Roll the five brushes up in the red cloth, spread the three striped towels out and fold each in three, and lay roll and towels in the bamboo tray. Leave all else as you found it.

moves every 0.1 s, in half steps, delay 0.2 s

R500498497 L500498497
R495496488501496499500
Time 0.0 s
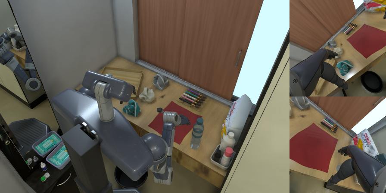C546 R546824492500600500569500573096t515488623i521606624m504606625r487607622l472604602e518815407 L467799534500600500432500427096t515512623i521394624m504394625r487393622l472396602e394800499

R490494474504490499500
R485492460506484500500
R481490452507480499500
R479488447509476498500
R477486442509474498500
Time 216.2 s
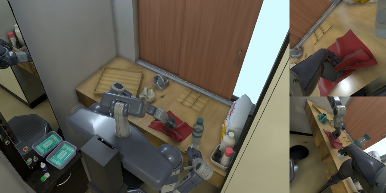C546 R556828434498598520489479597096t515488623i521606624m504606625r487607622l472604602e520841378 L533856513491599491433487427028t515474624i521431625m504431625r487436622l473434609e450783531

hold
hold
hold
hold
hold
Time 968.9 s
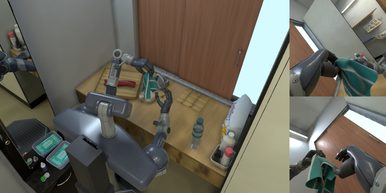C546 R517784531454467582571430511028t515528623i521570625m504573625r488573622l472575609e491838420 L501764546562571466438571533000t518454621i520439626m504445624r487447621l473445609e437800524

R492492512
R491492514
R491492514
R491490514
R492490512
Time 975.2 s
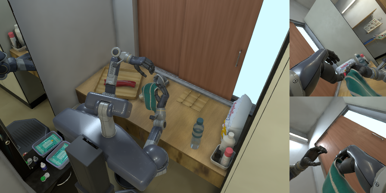C546 R512781539455462581572431509000t517546622i522559626m504556625r487552622l472554609e488833428 L499761547562571466438571533046t515484625i521423625m504423625r487423622l473421609e436797526

R506492489492506491500 L471500510500490500500
R509490489489510491500 L468502513500488500500
R511488488488512489500 L470502511501488501500
R511488488488512487500 L470500511501488501500
R512486486488512487500 L471502510500490500500
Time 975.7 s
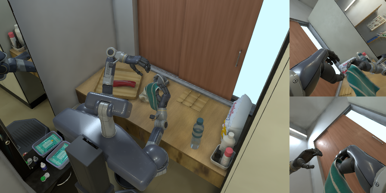C546 R514780538458471586568427509000t517546622i522559626m504556625r487552622l472554609e489835426 L492761551564571471435571528046t515484625i521423625m504423625r487423622l473421609e432798526

R512486486485512487500 L473506509500490500500
R512486486484514485500 L476512503501486499500
R515486487484514485500 L479520498500482497500
R512486486484514485500 L482524492500482497500
R511488488485512487500 L486524488501484499500e483538478
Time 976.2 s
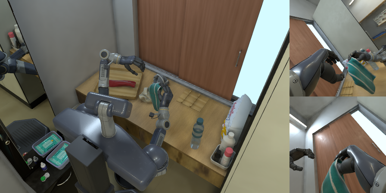C546 R518777535466489593559420513000t517546622i522559626m504556625r487552622l472554609e493837421 L485764554568570479433571520046t515484625i521423625m504423625r487423622l473421609e427802525

R512488489486512488500e562508487 L489524488500486500500
R509488489491510490500t501517492e551504491 L492522491499490499500
R506490489493506493500e517500498 L493516493499492499500
R502492493493506493500m501494497e496498504 L493512493500492500500
R502492493493506493500r500499500e484498509 L493512493501492499500
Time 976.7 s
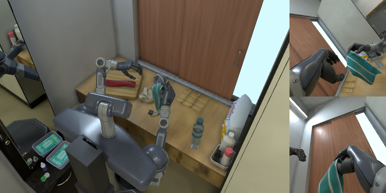C546 R521775533477505597551415517000t517546622i522559626m504556625r487552622l472554609e505839418 L481771552571569489431572510046t515484625i521423625m504423625r487423622l473421609e423814517

R505492493492506494500e478496512 L495512491501492499500
R507492493489508491500e471494516 L493516490499490499500
R511486488485512487500 L489524488499486499500
R513486485482516484500 L488532487500482497500
R515484487481518482500 L488534484500482497500
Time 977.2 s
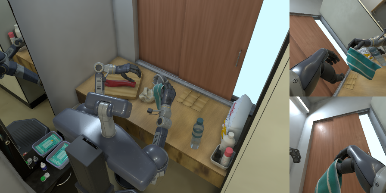C546 R523773532485517597545413522000t517546622i522559626m504556625r487551622l472554609e498838421 L479776551573568496432573503046t515484625i521423625m504423625r487423622l473421609e422821512

R515486487481518482500 L492534483500482497500
R515486487481516482500 L498532480501484499500
R515486487482516484500 L504532478501486499500
R513484488482516484500 L507530475502488496500
R512484489482514484500 L507530475502488496500
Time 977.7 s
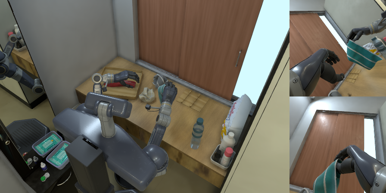C546 R528770528505535594534411531000t517546622i522559626m504556625r487551622l472554609e491834428 L478785547574567509434575492046t515484625i521423625m504423625r487423622l473421609e422831498

R512486489484514485500 L508530476500486497500
R511488488485514487500 L510530475500486497500
R509488489485514487500 L511532474501488499500
R510488491485512487500 L508532474501488499500
R509490492486510488500 L508530476500486497500
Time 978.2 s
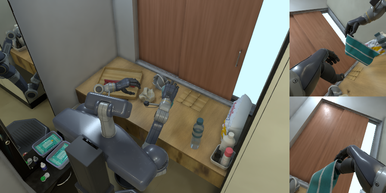C546 R531768526521546586528413540000t517546622i522559626m504556625r487551622l472554609e488830434 L480793542575564518438577485046t515484625i521423625m504423625r487423622l473421609e422838485

R509492492489510488500 L510530475500486497500
R506492492491508490500 L510530475502486496500
R505492493493506493500 L508524479500490497500
R503496494497504497500 L504512486500496500500
Re491496502
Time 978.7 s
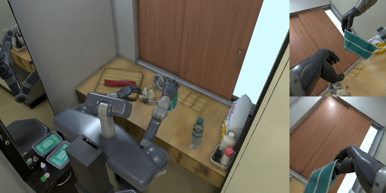C546 R534766524534552578522415547000t517546622i522559626m504556625r487551622l472554609e486826438 L482802536573562528442578477046t515484625i521423625m504423625r487423622l473421609e422843466

hold
R500498497 L500498500
hold
hold
hold
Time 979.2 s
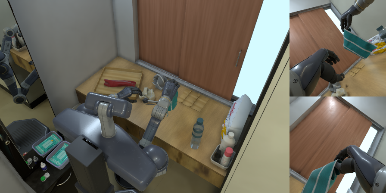C546 R534766524535553577522415548000t517546622i522559626m504556625r487551622l472554609e484825439 L482803536573562528442578477046t515484625i521423625m504423625r487423622l473421609e421843462

hold
hold
hold
hold
hold
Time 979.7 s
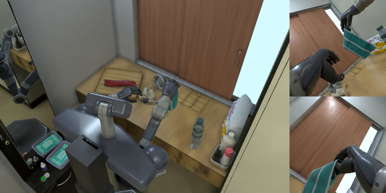C546 R534765524535553577522415548000t517546622i522559626m504556625r487551622l472554609e484825439 L482803536573562528442578477046t515484625i521423625m504423625r487423622l473421609e421843462

hold
hold
hold
hold
hold
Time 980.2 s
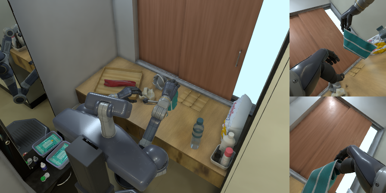C546 R534765524535553577522415548000t517546622i522559626m504556625r487551622l472554609e484825439 L482803536573562528442578477046t515484625i521423625m504423625r487423622l473421609e421843462

hold
hold
hold
hold
hold
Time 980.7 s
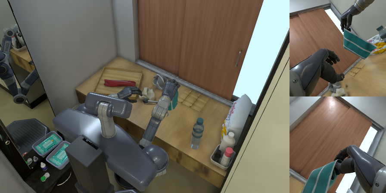C546 R534766524535553577522415548000t517546622i522559626m504556625r487551622l472554609e484825439 L482803536573562528442578477046t515484625i521423625m504423625r487423622l473421609e421843462

hold
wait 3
Lt500498500i500501500m500501500r500501500
R498498504500502500500 L503502500495498494500t500495500i500502500r500503500l500502500
R495498513500506500500 L506504503489498488500t501487498i500506499m500503499
R494498517500508500500 L507504505487498485500t500495500i500502500m500501500
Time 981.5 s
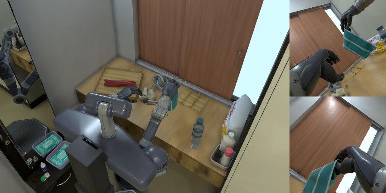C546 R534765525536553577523415548000t517546622i522559626m504556625r487551622l472554609e484825439 L482803536574561528444579475043t515482625i521424625m504424625r487423622l473421609e421843462

R493498519500510500500 L507504507485498484500t500502500m500501500
R493500522500510500500 L508508506482498484500
R492498524500510500500 L510508508481498482500i500499500m500501500
R493498525500512500500 L510508508481496479500
R492498526500514500500 L511508509478496479500
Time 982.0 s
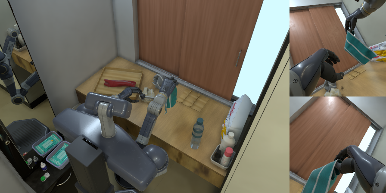C546 R533766530541553574526415546000t517546622i522559626m504556625r487551622l472554609e480823441 L485805538581554521455581463039t515479624i521426625m504425625r487425622l473423609e421843459

R492500526500514500500 L512508508477496478500
R491498529501512499500 L512510508477496478500
R491498529501514499500 L511512509476496476500
R491498529500514500500 L512510511476496476500
R490498531500514500500 L514510509476496476500
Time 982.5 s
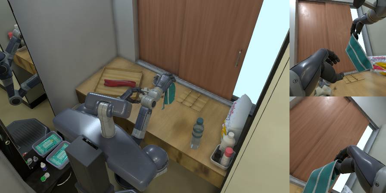C546 R531766540552553567532415542000t517546622i522559625m504556625r487551622l472554609e473816444 L488807541592538513476578442040t515480624i521426625m504426625r487425622l473423609e420843454

R491498532500514500500 L515510508477496475500
R491498529500514500500 L512510508477496475500
R493498528501514501500e501476518 L512510508477496478500
R493498528501514501500e503476519 L512510508477496478500
R492498526501512499500e509478522 L512508508477496478500
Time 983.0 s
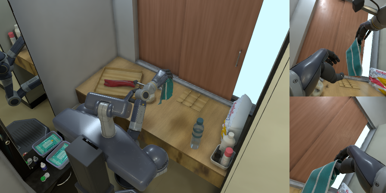C546 R529766549560553560538415537000t517546622i522559625m504556625r487551622l472554609e472809449 L492810544598518510495566425040t515480624i521426625m504426625r487425622l473423609e419843451

R493498525500512500500 L514510506478496479500
R495498524500510500500 L513508505481496482500
R495498521500510500500 L510508505482498484500
R493498519500510500500 L510506505484498482500
R496498517500508500500 L508504503487498485500
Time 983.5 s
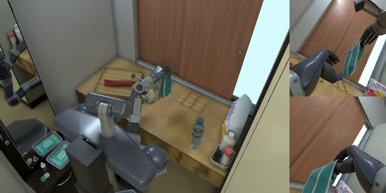C546 R527765556566553553542415533000t517546622i522559625m504556625r487551622l472554609e475803454 L495812547599501511509549413040t515480624i521426625m504426625r487425622l473423609e418843450

R496498514500506500500 L507504502489498488500
L504502502493498493500
hold
hold
hold
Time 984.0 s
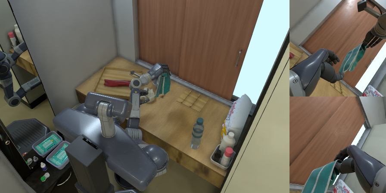C546 R526765560569553550543415531000t517546622i522559625m504556625r487551622l472554609e476800457 L497813549599493513515540410040t515480624i521426625m504426625r487425622l473423609e417843450

R500498497
hold
R500498497
hold
hold
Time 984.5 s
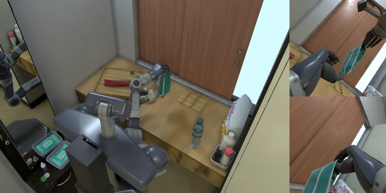C546 R526765560568553550543415531000t517546622i522559625m504556625r487551622l472554609e476800457 L497813548599493513515540410040t515480624i521426625m504426625r487425622l473423609e417843450

hold
hold
hold
hold
hold
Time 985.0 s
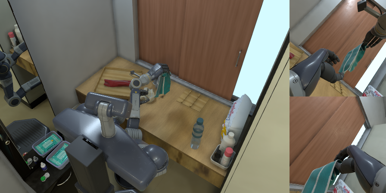C546 R526765560569553550543415531000t517546622i522559625m504556625r487551622l472554609e476800457 L497813548599493513515540410040t515480624i521426625m504426625r487425622l473423609e417843450

hold
hold
hold
hold
hold
